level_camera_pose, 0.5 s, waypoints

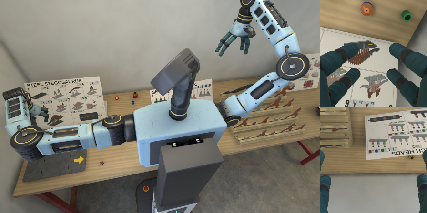R 363 390 738, 0 100 0, -98 0 -21, 112, tips 19 -66 131, 19 66 131, -19 66 131, -19 -66 131. L -626 752 569, -9 98 19, -90 0 -43, 35, tips 19 26 131, 19 -25 131, -19 -25 131, -19 26 131. Base. Camera 922, 3 74 68, 100 -5 0
R591597435500600500402500479112t500500500i500500500m500500500r500500500 L344688392491598519410500457035t500500500i500500500m500500500r500500500 B500500500

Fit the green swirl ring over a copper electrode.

L328701385473596504484500401035m500499500
